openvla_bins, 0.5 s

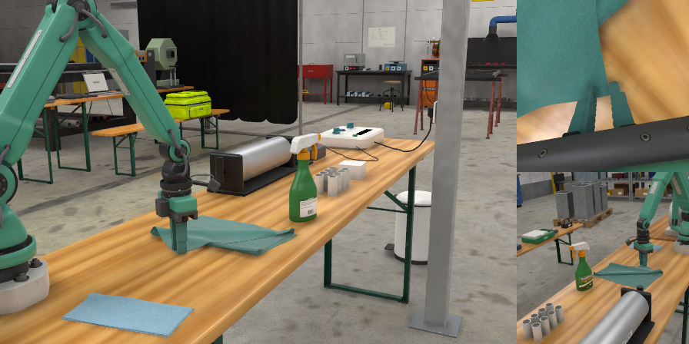R -176 165 1207, 1 98 22, 52 18 -83, 19. Camera 435, -1 -98 -22

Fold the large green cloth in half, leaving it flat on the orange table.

133 111 130 128 140 130 0
